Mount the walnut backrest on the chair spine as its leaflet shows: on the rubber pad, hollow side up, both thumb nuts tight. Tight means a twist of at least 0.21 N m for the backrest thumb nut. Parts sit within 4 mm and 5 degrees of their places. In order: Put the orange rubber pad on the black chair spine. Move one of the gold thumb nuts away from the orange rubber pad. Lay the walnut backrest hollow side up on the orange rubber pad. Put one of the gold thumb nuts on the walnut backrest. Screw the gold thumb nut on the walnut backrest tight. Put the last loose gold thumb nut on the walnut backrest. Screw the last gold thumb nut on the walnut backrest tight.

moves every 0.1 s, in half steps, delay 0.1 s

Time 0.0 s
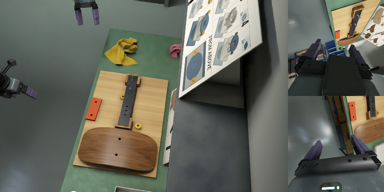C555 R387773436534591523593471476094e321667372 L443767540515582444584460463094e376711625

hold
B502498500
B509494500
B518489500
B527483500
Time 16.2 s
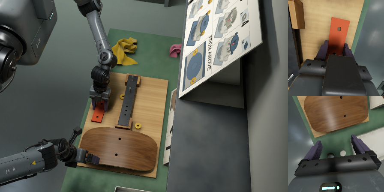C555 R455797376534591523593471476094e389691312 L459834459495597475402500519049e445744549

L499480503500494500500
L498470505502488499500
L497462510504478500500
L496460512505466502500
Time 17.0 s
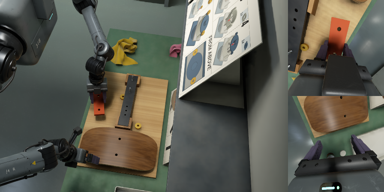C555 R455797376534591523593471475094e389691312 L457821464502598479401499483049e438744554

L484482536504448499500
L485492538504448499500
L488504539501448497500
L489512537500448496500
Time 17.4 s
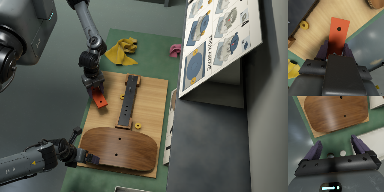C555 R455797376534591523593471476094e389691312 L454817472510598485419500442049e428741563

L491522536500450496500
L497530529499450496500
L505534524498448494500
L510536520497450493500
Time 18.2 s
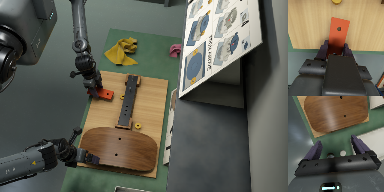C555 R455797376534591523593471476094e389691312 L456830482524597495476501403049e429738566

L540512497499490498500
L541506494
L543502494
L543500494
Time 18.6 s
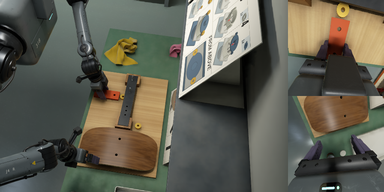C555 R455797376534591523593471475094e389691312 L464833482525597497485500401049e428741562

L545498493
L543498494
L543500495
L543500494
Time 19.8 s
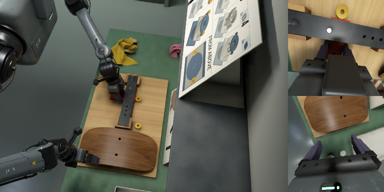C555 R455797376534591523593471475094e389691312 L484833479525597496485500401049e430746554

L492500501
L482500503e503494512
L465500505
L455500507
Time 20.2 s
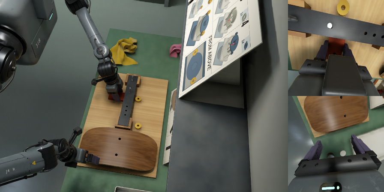C555 R455797376534591523593471476094e389691312 L482833479526597497485500401049e430745555

L441500509
L435498509
L439494509
L445488509
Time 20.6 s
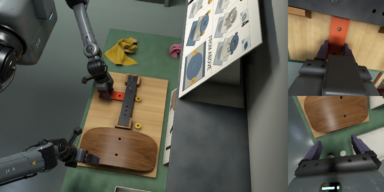C555 R455797376534591523593471476094e389691312 L469832481525597497485500401049e428742560

L454478508
L462468507
L470462506
L474458504500498500500
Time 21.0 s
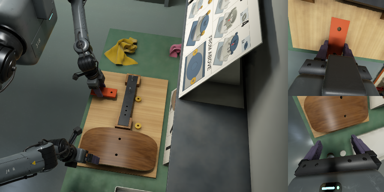C555 R455797376534591523593471476094e389691312 L459827483525597496485500401049e428739566

L477458507500496500500
L480458508500492500500
L487456510499482503500
L495456509500470504500
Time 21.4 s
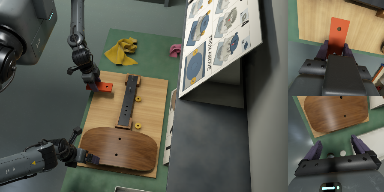C555 R455797376534591523593471475094e389691312 L454817484525597497490500400049e430735570

L506462510500458504500
L519468510498450505500
L532478511499446507500
L539488510500444504500
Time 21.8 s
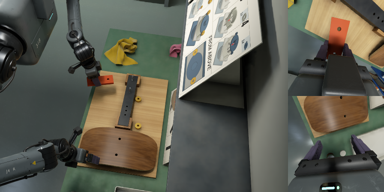C555 R455797376534591523593471475094e389691312 L456809487520598504524499403049e423736569

L546496507501446502500
L554500506503446501500
L549506504503444501500
L548508502502446499500
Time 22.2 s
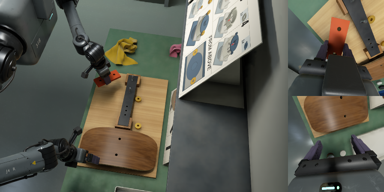C555 R455797376534591523593471476094e389691312 L468809488514598513566501424049e417744558

L549510504504446499500
L548512502506444498500
L548512500506446498500
L548512500505448496500
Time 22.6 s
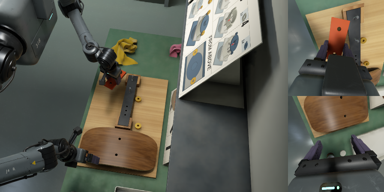C555 R455797376534591523593471475094e389691312 L477811489509598520588502453049e422748551

L543512500505456496500
L537510500506466498500
L526506500504478499500
L515504500501488497500
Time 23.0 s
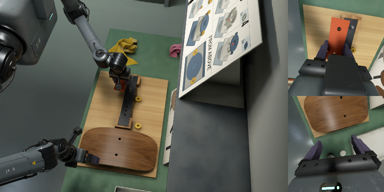C555 R455797376534591523593471475094e389691312 L486814489504597525598501482049e429750543

L506502500
hold
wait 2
L503500501
L507500501
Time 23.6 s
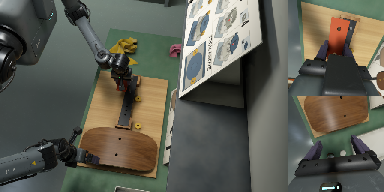C555 R455797376534591523593471475094e389691312 L487814489504597526599500486049e430751541

L511500500
L511500500
L512500502
L512500502
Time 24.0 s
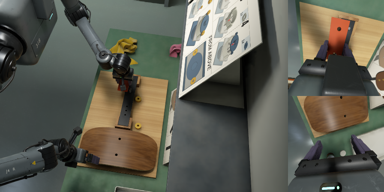C555 R455797376534591523593471476094e389691312 L489815489504597526599500486049e431751540

L511500500
L511500500
L512500502
L513500501
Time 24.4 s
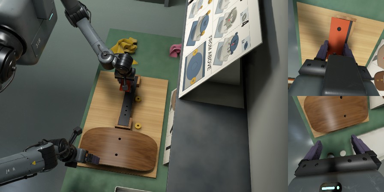C555 R455797376534591523593471476094e389691312 L491815489504597526599500485049e431751539

L513500501
L511500500
L511502500
L512502502
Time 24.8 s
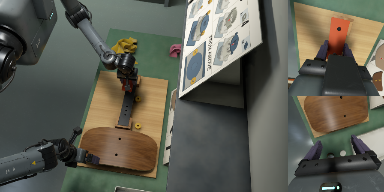C555 R455797376534591523593471476094e389691312 L494815489504597526599500486049e432751538

L512500502
L511500500
L509506501
L504510500
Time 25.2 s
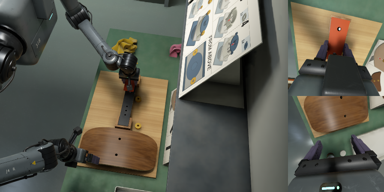C555 R455797376534591523593471475094e389691312 L496815490504597526599500486049e432752536

L501510502
L502510499
L502510499
L500512500
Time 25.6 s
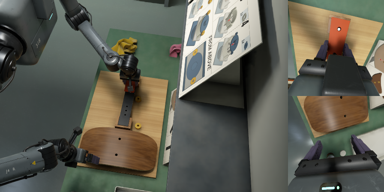C555 R455797376534591523593471476094e389691312 L497818490504597526599500485049e432752534

L498510501
L500510500
L500510500
L500512500
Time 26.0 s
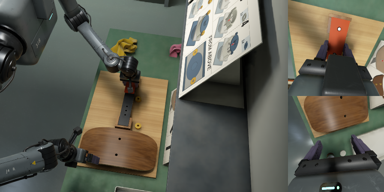C555 R455797376534591523593471476094e389691312 L497820490504597526599500486049e431753533

L500512500
L500510500
L500510500
L500510500
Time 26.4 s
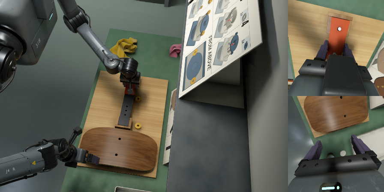C555 R455797376534591523593471476094e389691312 L497823490504597526599500485049e430753532

L500510500
L500512500
L500512500
L500510500
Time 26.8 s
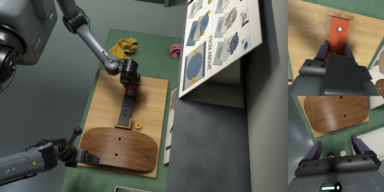C555 R455797376534591523593471475094e389691312 L497825490504597526599500486049e429753530

L500500500
hold
hold
hold
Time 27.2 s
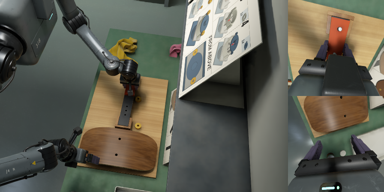C555 R455797376534591523593471475094e389691312 L497825490504597526599500485049e429754530

hold
hold
L500500500500500500515
hold
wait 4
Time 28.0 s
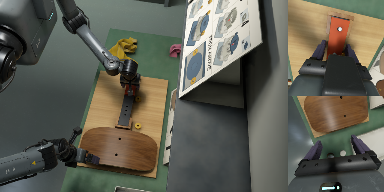C555 R455797376534591523593471476094e389691312 L497825490504597526599500485064e429754530

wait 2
L499492498
L500480496
L501466491501502502500
L502456488501504502503
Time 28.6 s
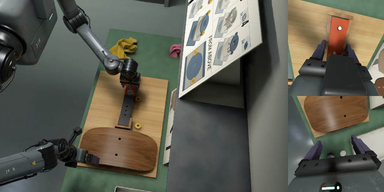C555 R455797376534591523593471476094e389691312 L497822489504597526599500485064e430753531

L506452487500510504500
L509456486498520512493
L515468483497536520500
L521478483495548526488
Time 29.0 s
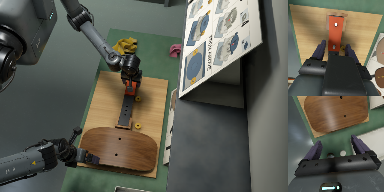C555 R455797376534591523593471475094e389691312 L499813486501597525596506473067e434752533

L527488481491560532500
L530498479488570535490
L533504476483576537500
L533506476476578538500
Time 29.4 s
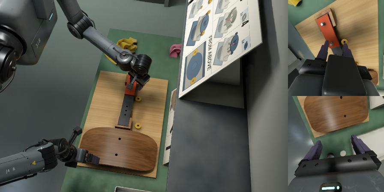C555 R455797376534591523593471475094e389691312 L506811481486597519563524426046e438753518

L531512475471578535500
L527518476468576532500
L522520480468568528500
L517518484472556522503
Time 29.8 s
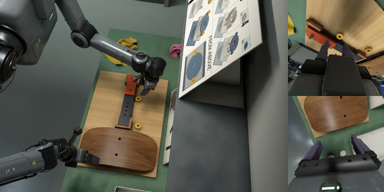C555 R455797376534591523593471475094e389691312 L512815476469595510507512401046e445750504

L511514489478540515500
L506512493487526510500
L501506497493512505496
hold
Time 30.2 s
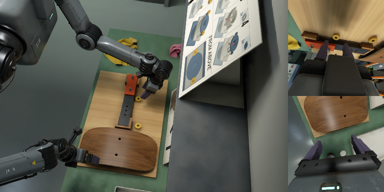C555 R455797376534591523593471475094e389691312 L513817474463593506485501401049e450748500

hold
hold
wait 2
L498506501
L496514501
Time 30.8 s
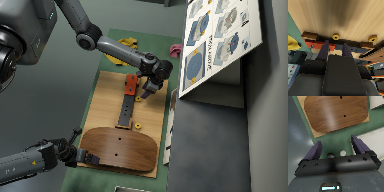C555 R455797376534591523593471475094e389691312 L513817474463593506485500401045e450748500

L491526504
L488536503499498498500
L484544504
L483548505
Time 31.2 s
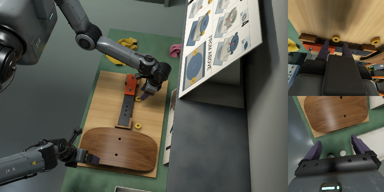C555 R455797376534591523593471476094e389691312 L511822475463593506485500401045e449748500

L482544503
L486536502
L490524502
L496512501
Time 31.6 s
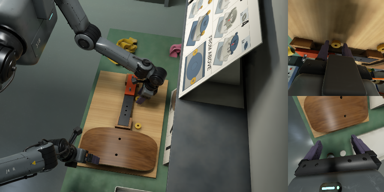C555 R455797376534591523593471476094e389691312 L508832475463593505485500401045e448749501

L498504501
hold
hold
L500500500500500500460
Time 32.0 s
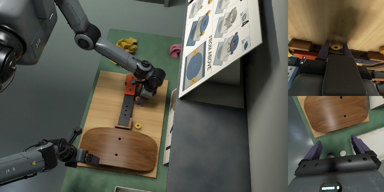C555 R455797376534591523593471476094e389691312 L507833476463593505485500401045e448749501

L500500500500500500460
L500500500500500500460
hold
L500500500500500500465
hold
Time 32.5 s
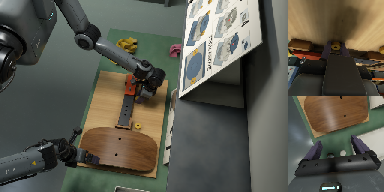C555 R455797376534591523593471475094e389691312 L507833476463593505485500401031e448749501

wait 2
L503496497
L505492491
L508486482
L508484471
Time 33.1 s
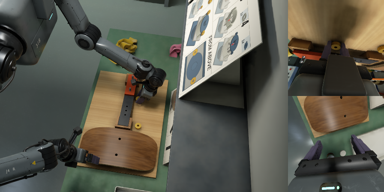C555 R455797376534591523593471475094e389691312 L508832474463593505486500401031e448749501

L508484460
L508488451
L506498450
L505508455
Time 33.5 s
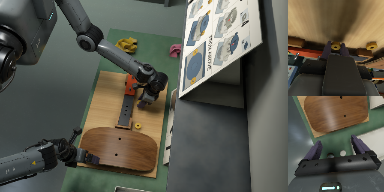C555 R455797376534591523593471476094e389691312 L510830464463593505485500401031e453746495

L503514464
L503514475
L500512485
L500508494
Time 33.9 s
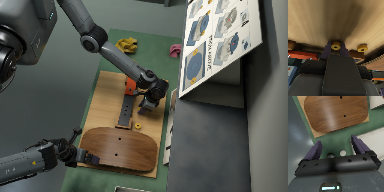C555 R455797376534591523593471475094e389691312 L510833458463593505485500401031e457743492

L502504499
hold
hold
hold
L498500501500500500515
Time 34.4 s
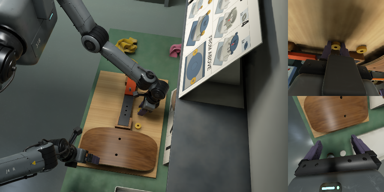C555 R455797376534591523593471475094e389691312 L510833458463593505485500401031e458742491

L500500500500500500514
hold
hold
hold
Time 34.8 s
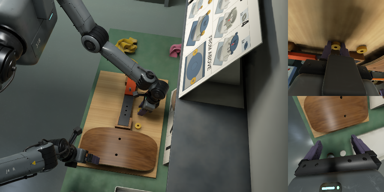C555 R455797376534591523593471476094e389691312 L510833458463593505485500401031e458742491

hold
hold
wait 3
R502500499503506503500 L503492501
R506502498507516506496 L506480500
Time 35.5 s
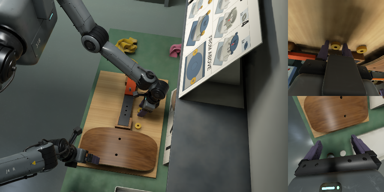C555 R455797376534591523593472475094e389691312 L510833458463593505485500401045e458742491

R509502496510530509500 L511464500501496497500
R510502494516540513493 L511450500500492494500
R514502492519550516500 L502442506499484487500
R515502490521556520489 L491440510496472480504
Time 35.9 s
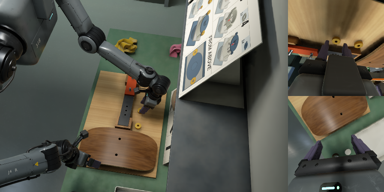C555 R457798375532592523585483450090e389692313 L512824458467594503490500401045e454744492

R513502490523558521500 L473444519495462472500
R514502488523560521496 L460448525493456466500
R514502488524562523500 L452452530491452463500
R515500490522560523496 L451456533490452463503
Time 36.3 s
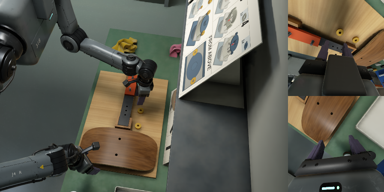C555 R460798373529592526555506417079e390695313 L506812462490599492519494402047e432753500

R514500488522560523500 L447458534485454463500
R514502488523560525497 L446460532482454460500
R514504488523560525500 L442462534475456460500e349470548
R514502492520554524500 L446464532474462463500e340452508
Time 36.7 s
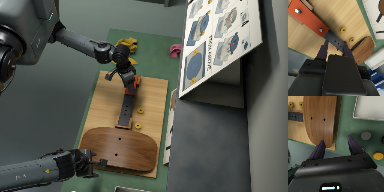C555 R464799370524592531504531405072e391698314 L493801470527594481549469418048e396752517

R509500494512534514500 L466478522482478477500e398462502
L490492508494492490500e471488525
R504500500501502502496 L504496505499498496505e501500534
R505502496508520510500 L481488512484490487500e450472514
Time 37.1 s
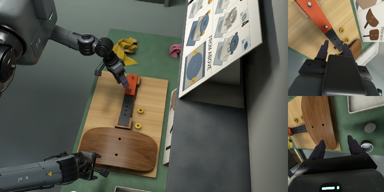C555 R465799369523592532487536408068e391700315 L489798473539589477553458426048e383748519

R511504491517544521496 L455474527466480475500e385434499
R511506491522556528500 L434468533454480471500e377416517
R515504494522558528496 L434462533446486472505e404416551
R517504495520556529500 L434460533440494479497
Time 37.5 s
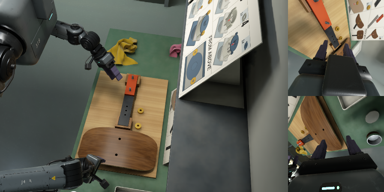C555 R467799367519591537452542423060e392703316 L479792479557573462551432447053e366736522

R517506493521554530497 L430460530438500486500
R517508495521554530500 L434462529445504492500
R516506496521554530496 L441468526454506497500
R514508498522552532500 L459476521468506500500
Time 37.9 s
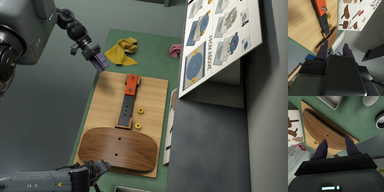C555 R471801366516588544417537457053e394709318 L465784485562546436544413480050e354722538

R515510500522552534496 L474484515483504500500
R517512500523552536500 L488494507493502499500
R515512500521552537497
R513512506522552539500 L500500500
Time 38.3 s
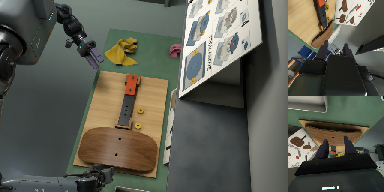C555 R475803366512583555401512504046e398717323 L460781488561538430544411490050e353717543

R512514508523552540500
R511514511523550542500
R513512510523550542500e526518516
R511512511523548542500e525510509
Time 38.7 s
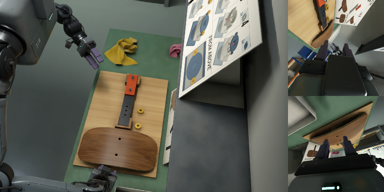C555 R477806368511577564409482537046e402723327 L460781488561538430544411490050e353717543

R507514512523546542500e527510508
R508514514524544544500e526512511
R508512514523544547500e528510510
R507510517524542549500e530506510
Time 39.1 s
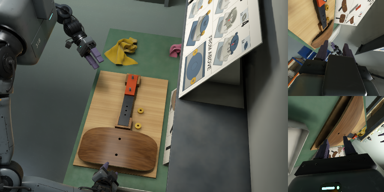C555 R479809371510567573439446558046e408725329 L460781488561538430544411490050e353717543

R505510517526540548500e530504510
R505510517526538548500e529506512
R505510517523536547500e529506512
R505508517521530541500e522508513
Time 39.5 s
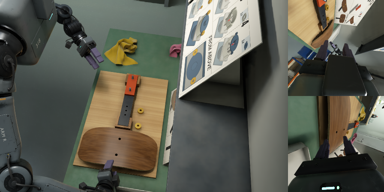C555 R480811375511556582482420557046e414726331 L460781488561538430544411490050e353717543

R504506516516522530500e518508512
R503506512509512518500e511504506
R502504506503506507500e506498500
hold
